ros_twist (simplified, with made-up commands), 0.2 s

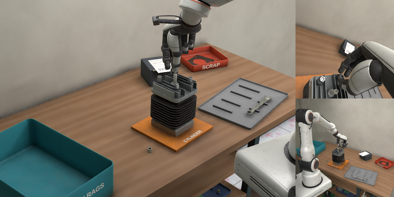R 545 165 215, -1 0 -100, 96 -29 -1, 14, tips 21 49 177, 34 84 178, 9 84 178, -14 57 94, -30 55 84. Base. Camera -661 964 904, 75 -44 -49, -49 -87 2

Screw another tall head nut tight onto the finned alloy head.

twist: {linear: {x: -0.001, y: -0.003, z: -0.030}, angular: {x: 0.01, y: -0.02, z: 0.60}}
gripper: {position: 0.004}
thumb: {thumb_x: 0.000, thumb_y: 0.019, thumb_z: 0.000}
index: {index_x: 0.000, index_y: -0.021, index_z: 0.000}
middle: {middle_x: 0.000, middle_y: -0.019, middle_z: 0.000}
ring: {ring_x: 0.000, ring_y: 0.000, ring_z: 0.000}
little: {little_x: 0.000, little_y: 0.000, little_z: 0.000}
cmd_vel: {linear: {x: 0.000, y: 0.000}, angular: {z: 0.00}}
